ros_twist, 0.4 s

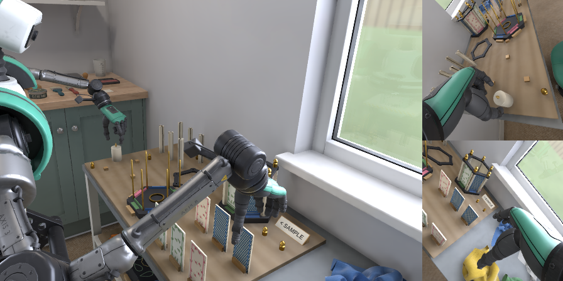R 469 -437 237, 0 2 -100, 89 46 1, 96, tips 15 -12 123, 21 106 124, 4 106 125, -13 107 122, -28 104 102. L 400 405 109, -2 -1 -100, -54 84 0, 36, tips 15 -11 124, 15 -82 126, 6 -44 75, -10 -40 66, -22 -39 60. Base. Camera 119 -873 637, 46 80 -38, 87 -48 4

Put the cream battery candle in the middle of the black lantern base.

right_twist: {linear: {x: 0.000, y: 0.000, z: 0.000}, angular: {x: 0.00, y: 0.00, z: 0.00}}
right_gripper: {position: 0.096}
right_thumb: {thumb_x: 0.000, thumb_y: 0.000, thumb_z: 0.000}
right_index: {index_x: 0.000, index_y: 0.000, index_z: 0.000}
right_middle: {middle_x: 0.000, middle_y: 0.000, middle_z: 0.000}
right_ring: {ring_x: 0.000, ring_y: 0.000, ring_z: 0.000}
right_little: {little_x: 0.000, little_y: 0.000, little_z: 0.000}
left_twist: {linear: {x: 0.001, y: 0.002, z: -0.005}, angular: {x: 0.00, y: 0.00, z: 0.00}}
left_gripper: {position: 0.033}
left_thumb: {thumb_x: 0.001, thumb_y: -0.011, thumb_z: 0.000}
left_index: {index_x: 0.000, index_y: 0.008, index_z: 0.000}
left_middle: {middle_x: 0.000, middle_y: 0.000, middle_z: 0.000}
left_ring: {ring_x: 0.000, ring_y: 0.000, ring_z: 0.000}
left_little: {little_x: 0.000, little_y: 0.000, little_z: 0.000}
cmd_vel: {linear: {x: 0.000, y: 0.000}, angular: {z: 0.000}}
